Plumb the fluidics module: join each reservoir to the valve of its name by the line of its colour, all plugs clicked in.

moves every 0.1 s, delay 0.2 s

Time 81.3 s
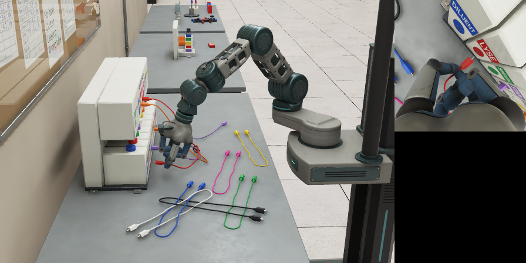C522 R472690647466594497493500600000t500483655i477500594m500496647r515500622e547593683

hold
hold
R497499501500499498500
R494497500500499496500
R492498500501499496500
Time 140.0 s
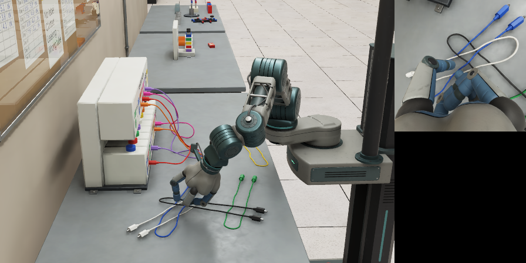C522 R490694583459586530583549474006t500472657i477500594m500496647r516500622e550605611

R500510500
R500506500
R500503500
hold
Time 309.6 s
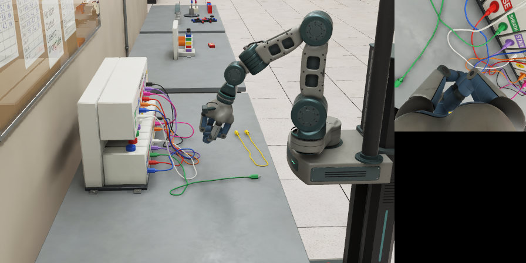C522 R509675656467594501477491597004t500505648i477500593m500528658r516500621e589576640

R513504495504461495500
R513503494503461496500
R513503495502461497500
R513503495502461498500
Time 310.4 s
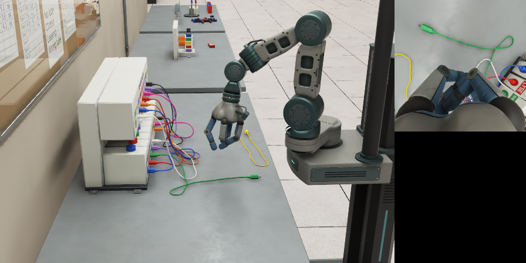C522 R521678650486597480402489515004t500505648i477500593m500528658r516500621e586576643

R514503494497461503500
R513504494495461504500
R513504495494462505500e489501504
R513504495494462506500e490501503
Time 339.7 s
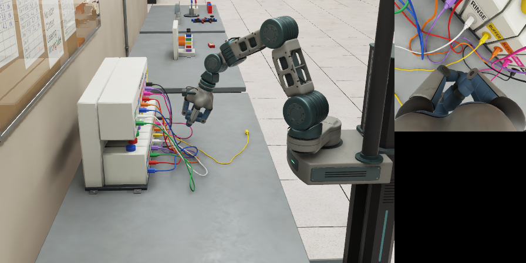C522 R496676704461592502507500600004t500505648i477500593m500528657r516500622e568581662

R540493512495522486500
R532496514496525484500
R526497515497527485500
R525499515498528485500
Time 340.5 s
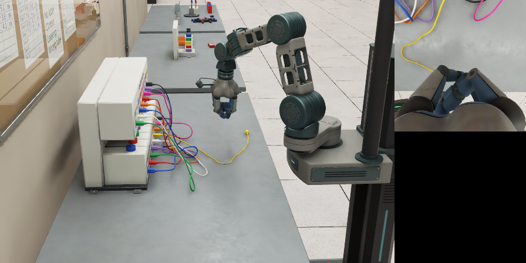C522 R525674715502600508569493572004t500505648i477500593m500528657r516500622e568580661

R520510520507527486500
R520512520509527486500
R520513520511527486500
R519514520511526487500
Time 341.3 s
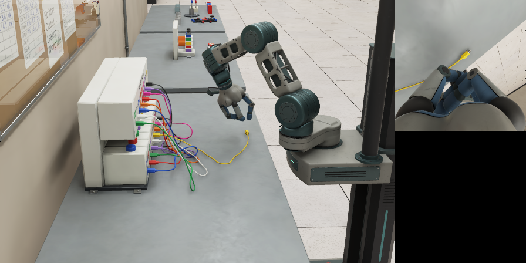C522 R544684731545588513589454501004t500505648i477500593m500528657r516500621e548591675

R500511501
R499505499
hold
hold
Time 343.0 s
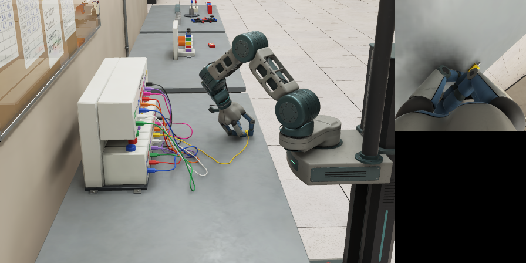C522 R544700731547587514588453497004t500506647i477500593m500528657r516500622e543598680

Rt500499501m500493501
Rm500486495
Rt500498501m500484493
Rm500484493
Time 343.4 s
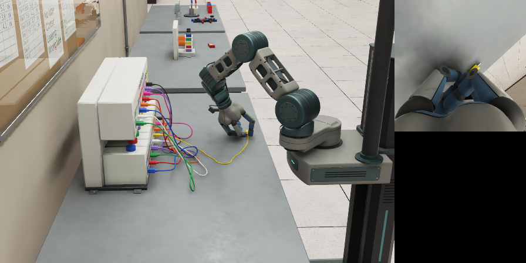C522 R544700731547587514588453497002t500506647i477500593m500526658r516500622e543598680

Rm500484492
hold
Rt500501500m500485492
Rt500502500
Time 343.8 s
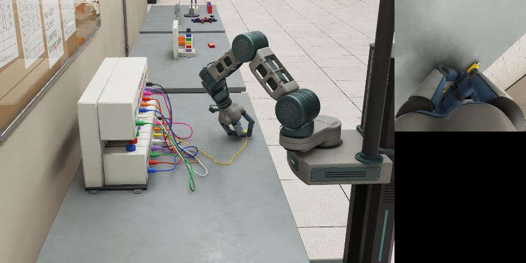C522 R545700731548587514588452497000t500505648i477500593m500521656r516500622e543598680

Rt500503500
hold
hold
Rt500500499
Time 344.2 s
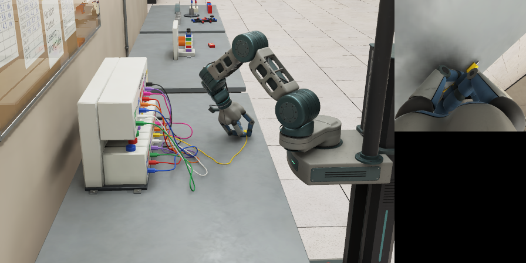C522 R544700731548587514588452497000t500506648i477500593m500521656r516500622e543598680

Rt500500498
Rt500500497
R499500500
R499496500
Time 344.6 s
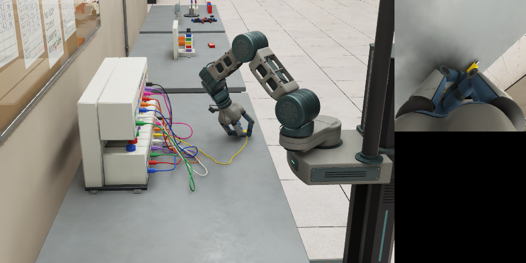C522 R544700731548587514588452497000t500505648i477500593m500520655r516500622e543598680

R499491500499499502500t500504498m500486493
R499486501497496505500t500507498
R499483502494494508500t500509498
R498482503493492510500t500510498
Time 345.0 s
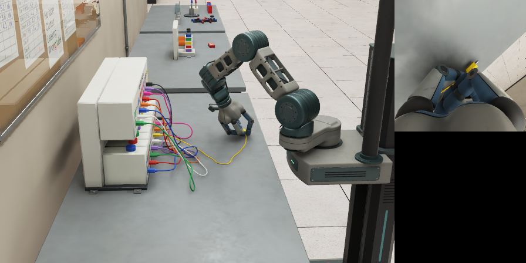C522 R544697731545588514589454499000t500504647i477500593m500519655r516500622e546595678

R497484503493491512500t500510496
R497485502493491512500t500509494
R498486502493491511500
R498489502495493509500
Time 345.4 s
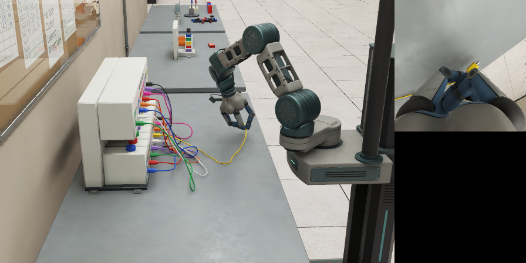C522 R542691732530595509594469514000t500507650i477500593m500522656r516500622e555588676

R499492502497495507500
hold
R500499500
hold
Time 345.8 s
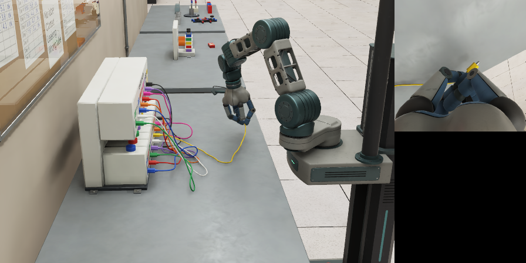C522 R541686733517598506595482525000t500507650i477500593m500521656r516500622e560586675

hold
R500499500r508500484
R497495501499498501500
R494489503498495502500
R490478505498490503500
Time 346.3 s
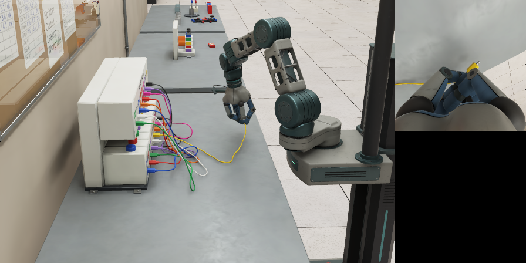C522 R541686733517598505595482525000t500507650i477500593m500521656r516500621e560585675

R485467507498486504500
R480459508497482505500
R478454510497480506500e502498500
R477453511497479506500
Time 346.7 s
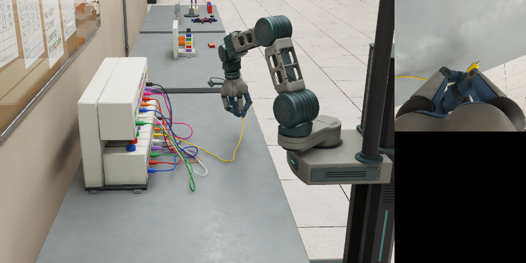C522 R536675735511599505590488541000t500507650i477500593m500521656r516500621e561583674

R476454510498478506500
R469458511498477507500
R463463511499477508500
R458471511500477508500
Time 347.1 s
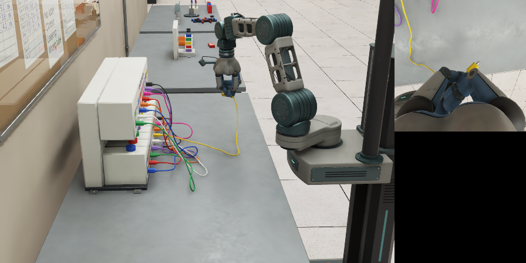C522 R525655739501600504573497568000t500507650i477500593m500521656r516500621e560582676

R453480511500476508500
R450491511500477508500
R449498510501478508500
R447501508502479509500
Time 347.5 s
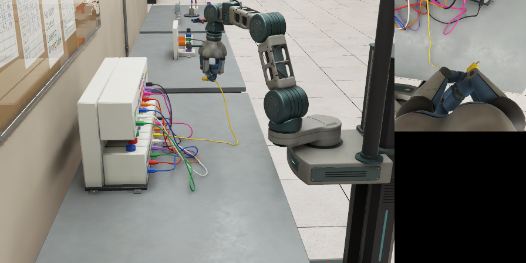C522 R506643744489599503545502589000t500507650i477500593m500521656r516500621e554583689

R446502508502479509500
R448503509502480508500
R451504508502483508500
R458508504502489506500
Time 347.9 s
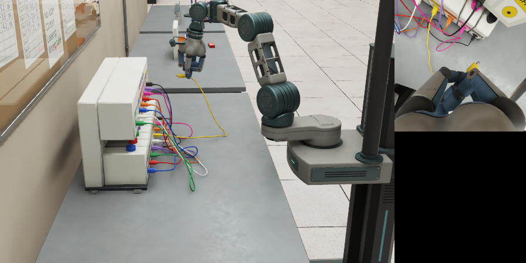C522 R483642748479598501514502599000t500507650i477500593m500521656r516500621e545586703

R466513501501494504500e480518514
R474512500e484515509
R482509500
R490504500
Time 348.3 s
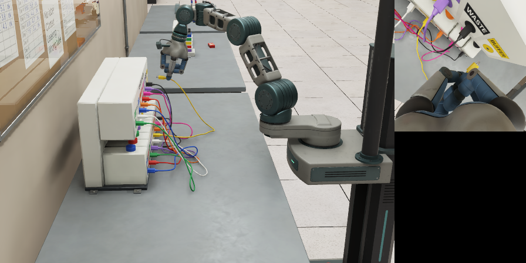C522 R467646750472596500499500600000t500507650i477500593m500521656r516500621e537593711

R495501500
hold
hold
hold
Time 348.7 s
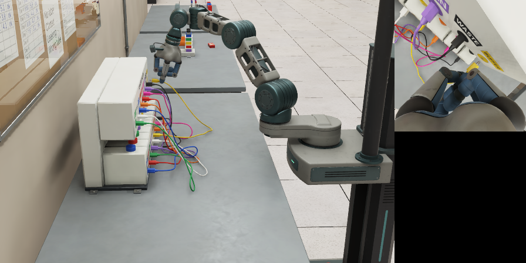C522 R462648750472596500499500600000t500507650i477500593m500521656r516500621e536594712

hold
hold
R496499499500500497500
R494497499500500495500
R493498501500499496500
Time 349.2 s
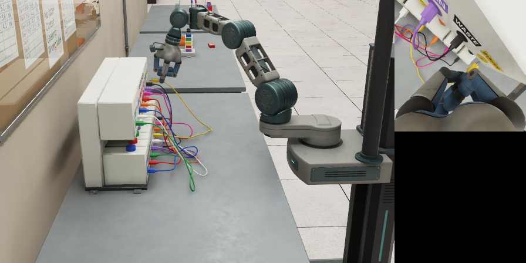C522 R462648750473596500499500600000t500507650i477500593m500521656r516500621e535594713

R494499500
R494499499500500503500
R493498499500500506500
R492497498500500506500
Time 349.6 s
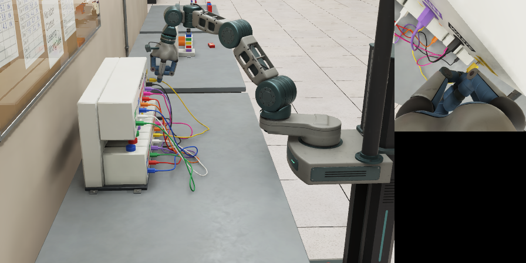C522 R460647750475597500499500600000t500507649i477500593m500521656r516500621e533595717

R490498498500499505500
R488500498500499503500m500484492
R487501497t500507494
R487501495m500483492
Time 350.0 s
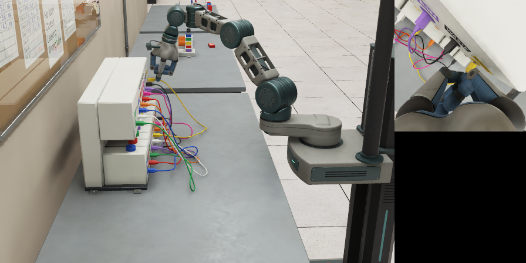C522 R458646751470595500500500600000t500508649i477500593m500523657r516500621e534594716

hold
R491501494
R494501494
R497501495
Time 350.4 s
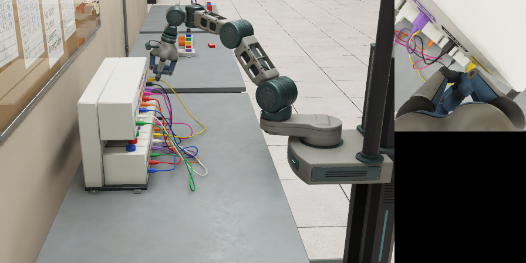C522 R458646751470596500501500600000t500508649i477500593m500523657r516500621e534595716

R499501496
R499501497
R498500498m500484492
hold
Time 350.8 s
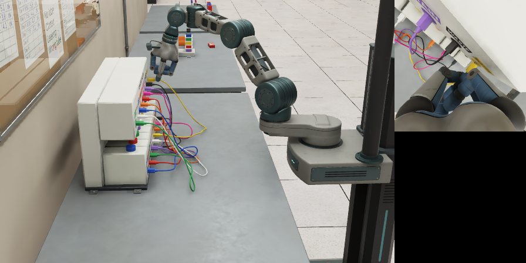C522 R459646750470595500499500600000t500508649i477500593m500523657r516500621e535594713

R497500501t500508494
hold
R498500500500500501500
hold
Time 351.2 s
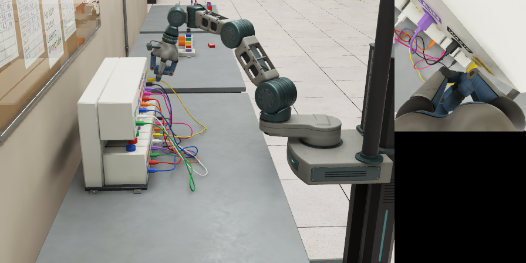C522 R459646750470595500499500600000t500508649i477500593m500523657r516500621e535594714

R498500498
R497500498
hold
R495500498
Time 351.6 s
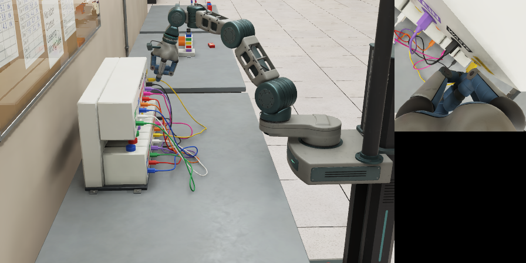C522 R459646750469595500500500600000t500508649i477500593m500523657r516500621e535594713

R493500497
R491499497
R490499496
hold
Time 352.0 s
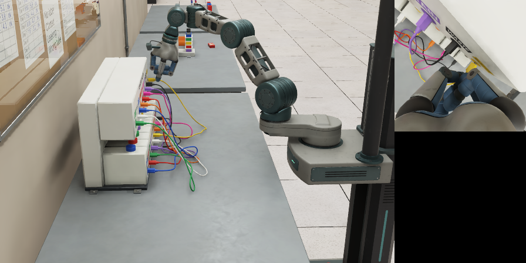C522 R459646750470595500501500600000t500508649i477500593m500523657r516500621e534594714

hold
R488501494
R486501494500498501500
R486501495
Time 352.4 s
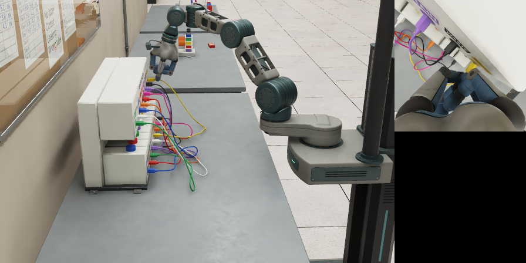C522 R458645750470595500501500600000t500508649i477500593m500523657r516500621e534594715

R485500496
hold
R487500497
R496502498
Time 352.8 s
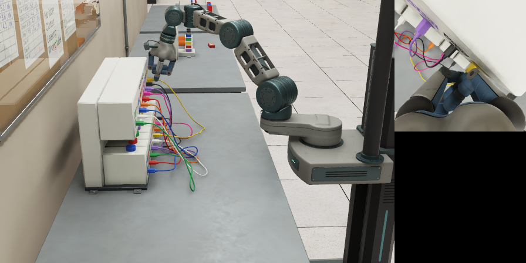C522 R456645749470595500501500600000t500507649i477500593m500524657r516500621e533595716

R500503497
R504503497e503501491
R507503497
hold
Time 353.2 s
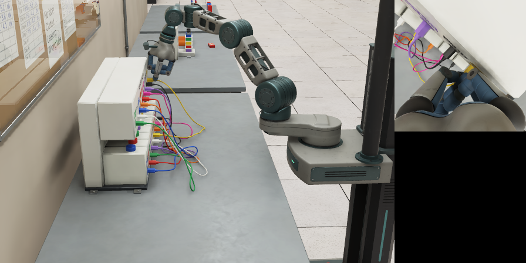C522 R456645749469595500500500600000t500508649i477500593m500523657r516500621e534594714

R503502498
R502502499
hold
Rt500491504m500506499
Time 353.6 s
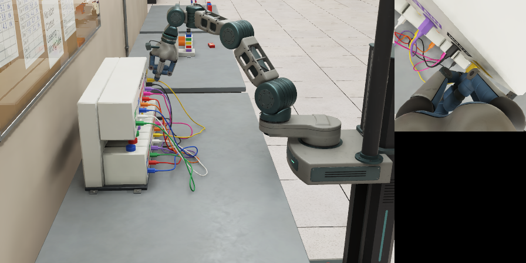C522 R458646749469595500499500600000t500508648i477500593m500522656r516500621e534594713

R500502498t500487500m500511500r508500484
Rt500485503m500514502
Rt500482505m500516503
Rt500477507m500517502
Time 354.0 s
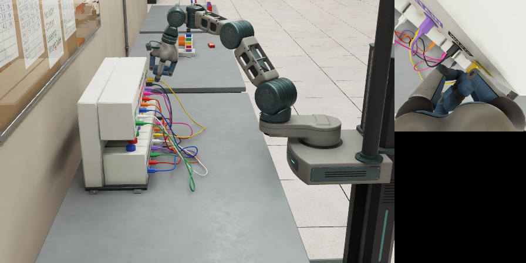C522 R458646748469595499499500600014t500497650i477500593m500530656r516500621e534594713

Rt500476506m500516501
Rt500476504m500516500
Rt500475503m500516500
Rt500475501m500514499
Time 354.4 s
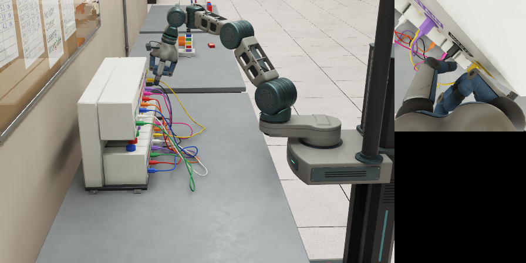C522 R458646748469595499499500600060t500469657i477500593m500548658r516500621e534594713

Rt500474500
Rt500473499
Rt500471498
R497500492t500469497
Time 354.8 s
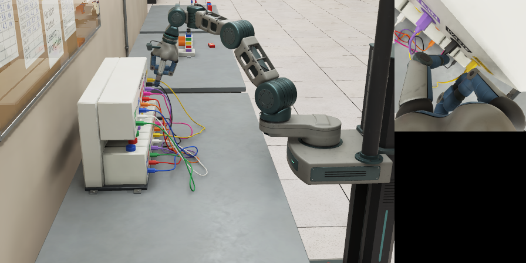C522 R459646751469595500500500600092t500451658i477500593m500562657r516500621e535594714

R496500490t500467496
Rt500464495
R496498487t500462494
R499494485t500462493
